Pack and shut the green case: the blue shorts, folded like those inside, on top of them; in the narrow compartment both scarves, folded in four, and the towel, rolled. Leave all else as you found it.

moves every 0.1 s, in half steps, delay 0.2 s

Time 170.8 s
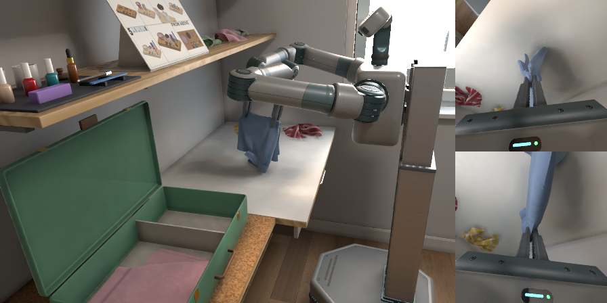C522 R514629679479595522420496440007e589561722 L544629638479595522420497440008e508564556

R555456487485532507500e532476522 L506456461487532509500
R552454487485532507500 L501454465485532510500
R546452489487532509500 L495452467485534510500
R542452488485532510500 L490450469485532510500
R538450489486532512500 L484448469486532512500
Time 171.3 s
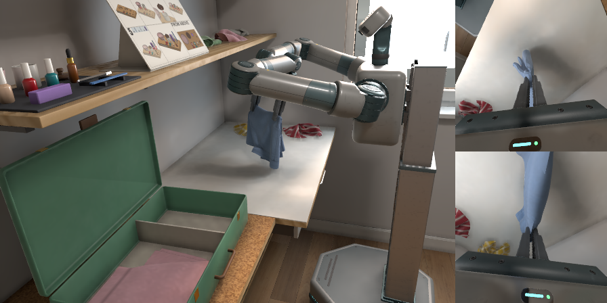C522 R524621677478596517410487459007e596557727 L545621631478596518410487458008e509557552

R535448489486532512500 L478448471486532512500
R533448490486534512500 L472448474486532512500
R532448488486534512500 L469448476486532512500e508472469
R531448490486532512500 L466448479488532513500
R531450490486532512500 L467450483488534513500
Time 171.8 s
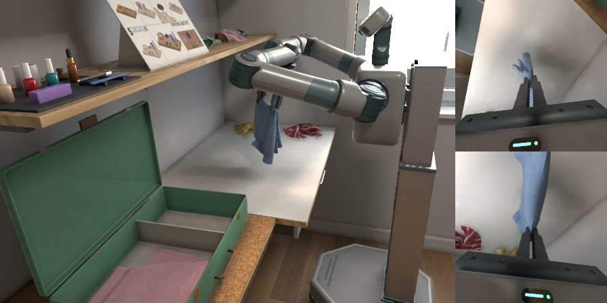C522 R531612675474596514405477481007e602552730 L541612625475596514405477481008e510551547

R531450490488532510500 L468450488488534513500
R531452487489532512500 L468452490489532515500
R529454488492534515500 L468454493492532515500
R528456487495534515500 L468456496493532516500
R528456487495534515500 L469458498496534517500
